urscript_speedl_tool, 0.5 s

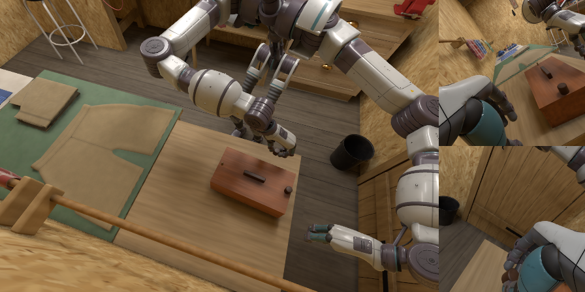R 259 768 405, 0 100 0, 94 0 -35, 17, tips 22 39 153, 33 76 155, 9 77 155. L 334 712 61, -24 97 9, 92 26 -29, 35, tips 21 -30 154, 30 -85 155, 6 -86 155. Camera 1690, 2 88 48, 100 -2 0

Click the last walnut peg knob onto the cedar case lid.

speedl(in_tool([-0.044, -0.088, -0.074, 0.00, 0.00, 0.24]), a=5) # right
rq_move(249) # right
set_thumb([0.000, 0.000, 0.000]) # right
set_index([0.000, 0.000, 0.000]) # right
set_middle([0.000, 0.000, 0.000]) # right
speedl(in_tool([0.000, 0.000, 0.000, 0.00, 0.00, 0.00]), a=5) # left
rq_move(180) # left
set_thumb([0.000, 0.000, 0.000]) # left
set_index([0.000, 0.000, 0.000]) # left
set_middle([0.000, 0.000, 0.000]) # left
